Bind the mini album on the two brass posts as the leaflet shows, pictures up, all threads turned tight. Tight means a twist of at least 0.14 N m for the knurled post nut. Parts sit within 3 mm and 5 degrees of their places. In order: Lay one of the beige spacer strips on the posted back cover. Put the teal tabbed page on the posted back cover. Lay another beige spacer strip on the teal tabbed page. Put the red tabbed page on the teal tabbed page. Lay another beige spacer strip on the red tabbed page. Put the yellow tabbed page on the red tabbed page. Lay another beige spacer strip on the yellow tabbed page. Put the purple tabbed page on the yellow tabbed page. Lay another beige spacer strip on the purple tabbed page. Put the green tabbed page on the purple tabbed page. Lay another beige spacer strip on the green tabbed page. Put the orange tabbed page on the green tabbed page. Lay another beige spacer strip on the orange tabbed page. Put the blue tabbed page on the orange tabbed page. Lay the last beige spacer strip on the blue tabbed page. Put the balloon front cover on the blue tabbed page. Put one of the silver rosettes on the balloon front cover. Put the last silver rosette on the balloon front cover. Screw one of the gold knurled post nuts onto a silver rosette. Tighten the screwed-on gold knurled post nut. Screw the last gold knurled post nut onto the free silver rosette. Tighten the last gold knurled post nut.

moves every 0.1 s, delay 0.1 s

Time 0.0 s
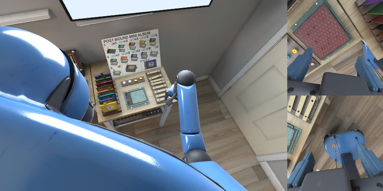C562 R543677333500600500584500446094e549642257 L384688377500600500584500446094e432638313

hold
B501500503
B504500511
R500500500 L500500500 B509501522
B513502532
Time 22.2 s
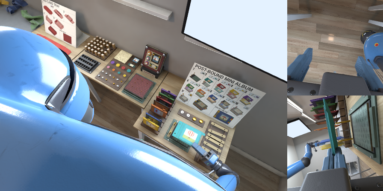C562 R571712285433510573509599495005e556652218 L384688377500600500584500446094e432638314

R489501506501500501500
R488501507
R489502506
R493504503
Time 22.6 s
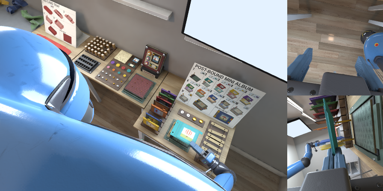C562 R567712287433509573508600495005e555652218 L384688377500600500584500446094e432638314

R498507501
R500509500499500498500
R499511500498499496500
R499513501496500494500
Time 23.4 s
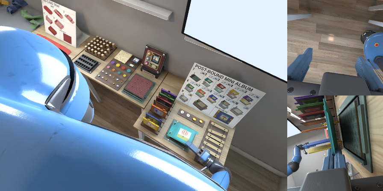C562 R565721288434521572519598489005e555652218 L384688377500600500584500446094e432638314

R500501500499500499500
hold
hold
R500500500500500500540
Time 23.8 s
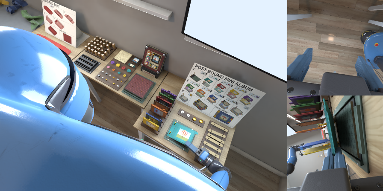C562 R565723288435524572522597487005e554652217 L384688377500600500584500446094e432638314

R500500500500500500540
R500499500500500500540
R500499500500500500531
hold
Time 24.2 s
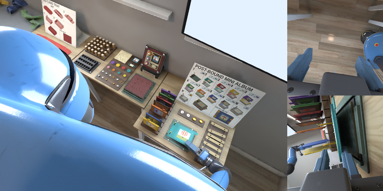C562 R565722288435525572522597487037e554652217 L384688377500600500584500446094e432638314

hold
R501500499
R505498495
R509496489
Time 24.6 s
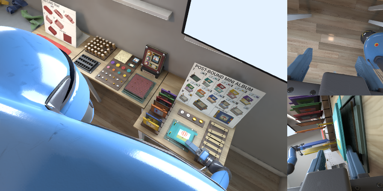C562 R565722288435524572522597487046e554652217 L384688377500600500584500446094e432638314

R515494483
R519493482499501500500
R518494493495504500500
R515496504490508500500
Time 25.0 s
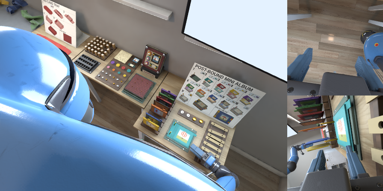C562 R572720281436526572521596485046e554652217 L384688377500600500584500446094e432638314

R513496511487510499500
R512496512486511499500
R512497511486512499500
R513498509486512499500
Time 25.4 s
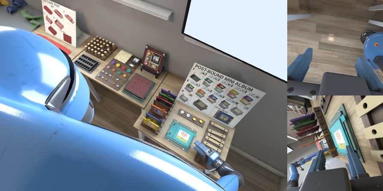C562 R578718286448541575518591463046e548652214 L384688377500600500584500446094e432638313

R514499507487511499500
R514499505487511499500
R513500503486512500500
R512500502486512499500
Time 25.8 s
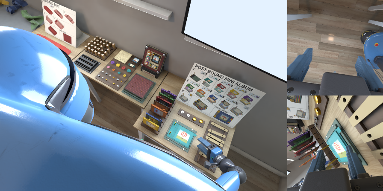C562 R584718289461558572511580442046e543652212 L384688377500600500584500446094e432638314

R512501500486511499500
R512502498486511499500
R512503496487511499500
R511503494487511499500
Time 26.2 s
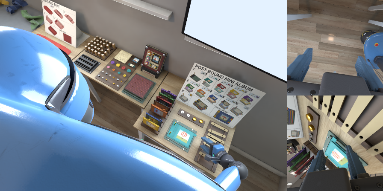C562 R590719288474573563500566425046e542651209 L384688377500600500584500446094e432638314

R510503493486512499500
R509504491486512499500
R508504489486511499500
R507504489486511499500
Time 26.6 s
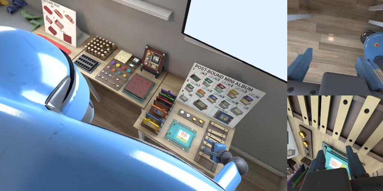C562 R594720285485585550486549414046e541651208 L384688377500600500584500446094e432638314

R507504488486511499500
R506504486486511499500
R505504485486512499500
R504504485486512500500
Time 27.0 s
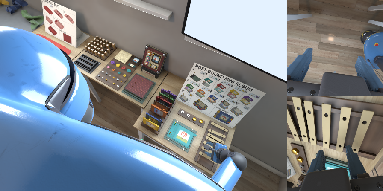C562 R597722279494594533471530409046e542651207 L384688377500600500584500446094e432638314

R503503484486511500500
R501502483486511499500
R500501484486510499500
R500500485488509499500
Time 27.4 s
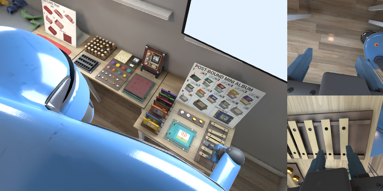C562 R597724272499599512455511411046e544651208 L384688377500600500584500446094e432638314

R500500488491507500500
R500501492494505500500
hold
R500500499
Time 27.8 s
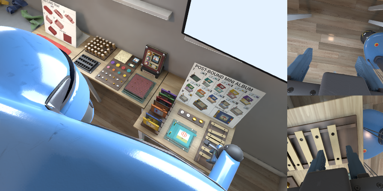C562 R598724268500600501447501415046e545652209 L384688377500600500584500446094e432638314

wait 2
R499499500500500500480
hold
R500500500
hold
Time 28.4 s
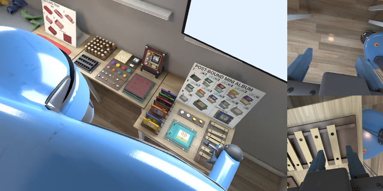C562 R597724267500600500447500415046e545652208 L384688377500600500584500446094e432638314

hold
hold
R500504500
R500510500
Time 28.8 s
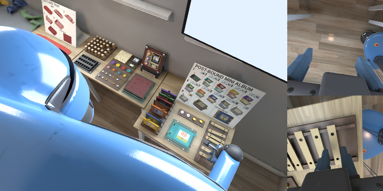C562 R597724267500600500447500415026e545652208 L384688377500600500584500446094e432638314

R500514500499500500500
R500515500
R500511500
R500505499
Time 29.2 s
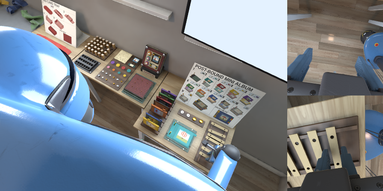C562 R597728268500600499447499415026e546652210 L384688377500600500584500446094e432638314

hold
hold
hold
R500500500500500500474
hold
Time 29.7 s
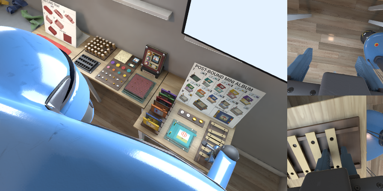C562 R597731267500600499447499415026e546652210 L384688377500600500584500446094e432638314

hold
hold
hold
hold
R499496500
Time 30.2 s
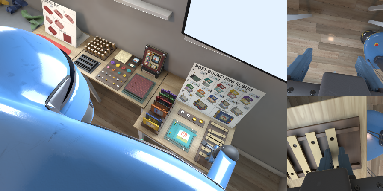C562 R597731267500600499447499415017e546652210 L384688377500600500584500446094e432638314

R499489501500499500500
R496485504500495500500
R490485509500489500500
R486486513500485500500
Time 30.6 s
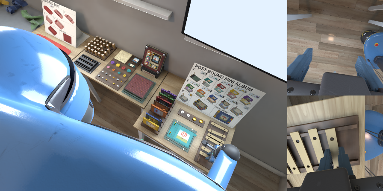C562 R597727268500600499450499413017e546652209 L384688377500600500584500446094e432638314

R484487515500483500500
R483487516501482501500
R483488515501482501500
R483489515500482500500
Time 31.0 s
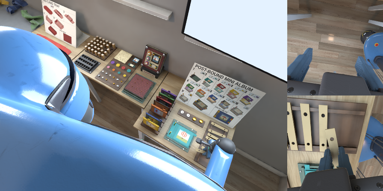C562 R590721275500600500473500404017e547652208 L384688377500600500584500446094e432638314

R483492515500482500500
R483494516500482501500
R483496516500482501500
R483498515500482500500
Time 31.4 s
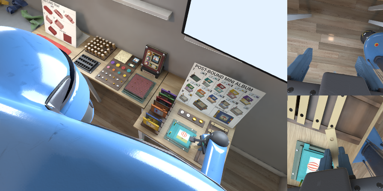C562 R582717281500600500501500400017e549652209 L384688377500600500584500446094e432638314

R484498515500482500500
R484498515500482501500
R483499515500482501500
R483498515501482500500
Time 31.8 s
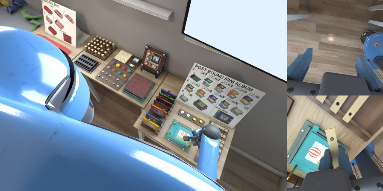C562 R575716288500600499529499404017e551652212 L384688377500600500584500446094e432638314

R483498516501482500500
R483499515500482500500
R483498515500482500500
R483498515500482501500
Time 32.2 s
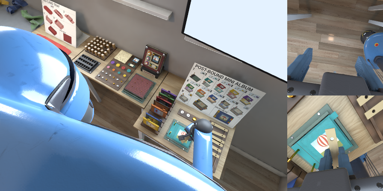C562 R567716295501600500554500416017e552652217 L384688377500600500584500446094e432638314

R483498515500482501500
R484498515500482500500
R485498514500483500500
R487498512501486500500
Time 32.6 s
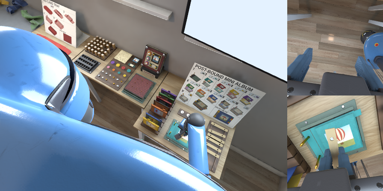C562 R560715302500600500576500434017e553652222 L384688377500600500584500446094e432638313

R491499508501491501500
R495500505500495501500
hold
hold
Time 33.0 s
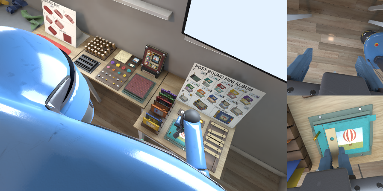C562 R555715306500600500585501447017e553652226 L384688377500600500584500446094e432638313

hold
R497500501
R492501504
R486503508
R483503510
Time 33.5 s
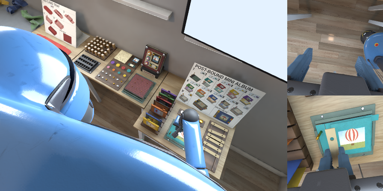C562 R554715307500600500585500447017e552652227 L384688377500600500584500446094e432638314

R486503508
R491503506500500500500
R495504503
R498507500
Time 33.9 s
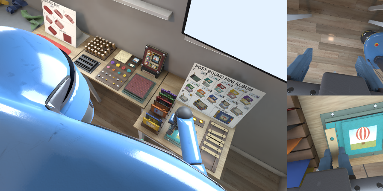C562 R548716310500600500585500447017e552651231 L384688377500600500584500446094e432638313

R500512499
R500516500
R500521500
R500525500
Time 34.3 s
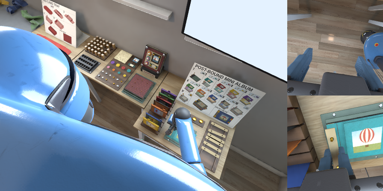C562 R547722311500600500585500447017e551651232 L384688377500600500584500446094e432638314

R500520500
R500512500
R500505500
hold
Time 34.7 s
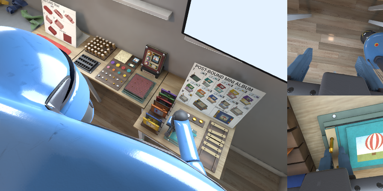C562 R547730311500600500585500447017e551651233 L384688377500600500584500446094e432638313

hold
R500500499500500500510
R500500499500500500506
R500500500
hold
